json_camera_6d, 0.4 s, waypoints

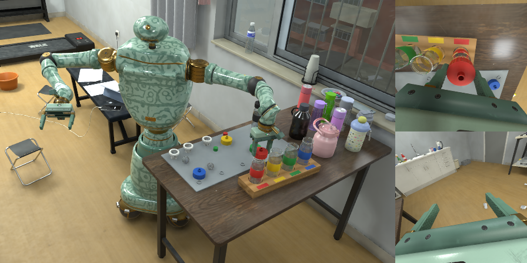R -625 -23 1578, 7 77 -64, -100 0 -10, 110. L 275 89 1553, -6 84 53, -93 14 -33, 59. Base. Camera 1840, 6 -84 -54
{"right": {"position": [-0.625, -0.023, 1.578], "rotation": [0.071, -0.644, -0.762, -0.995, 0.004, -0.097], "gripper": 0.110}, "left": {"position": [0.275, 0.089, 1.553], "rotation": [0.353, 0.520, -0.778, -0.933, 0.140, -0.330], "gripper": 0.059}, "base": [0.000, 0.000, 0.000]}

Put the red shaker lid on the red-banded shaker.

{"right": {"position": [-0.625, -0.023, 1.578], "rotation": [0.071, -0.644, -0.762, -0.995, 0.005, -0.097], "gripper": 0.110}, "left": {"position": [0.274, 0.092, 1.555], "rotation": [0.353, 0.520, -0.778, -0.933, 0.140, -0.330], "gripper": 0.049}, "base": [0.000, 0.000, 0.000]}
